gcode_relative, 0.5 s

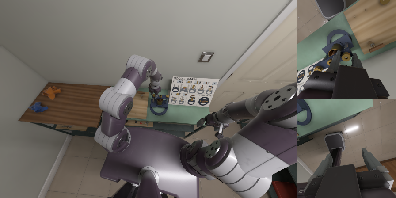R 258 -293 331, 0 0 -100, 0 -100 0, 94. L 479 77 229, 0 0 -100, 53 85 0, 38. Camera 9 15 936, 51 12 -85, 23 -97 0

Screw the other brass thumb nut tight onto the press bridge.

T2 G91 G1 X0.6 Y0.6 Z-0.4 A-0.1 B0.1 C0.7 S15.7
